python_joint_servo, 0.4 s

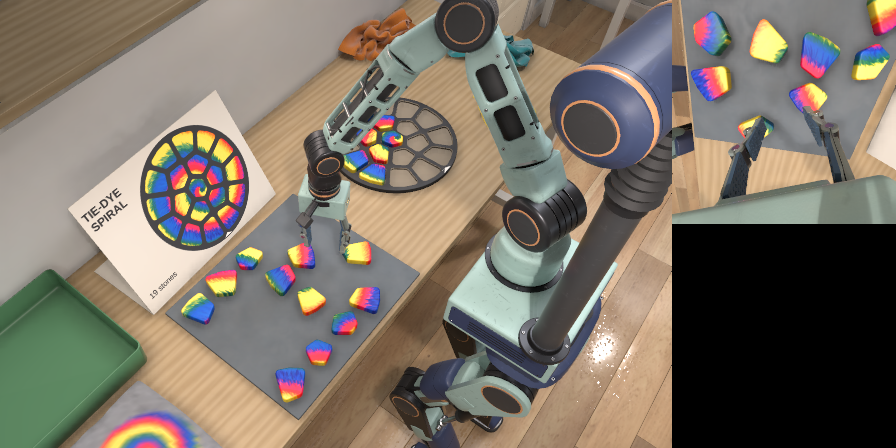R joints 15 36 41 121 -40 37 -62, 416 133 80, 0 0 -100, 91 42 0, 67. Torso joints 376. Base. Camera -95 760 1224, 36 -47 -80, -79 -61 0
arm.servo_j([0.267, 0.635, 0.708, 2.114, -0.694, 0.638, -1.075])
arm.gripper.move(0.067)
torso.move(0.376)
base.move(0.000, 0.000, 0.000)

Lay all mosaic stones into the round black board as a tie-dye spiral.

arm.servo_j([0.086, 0.665, 0.761, 2.122, -0.761, 0.653, -1.096])
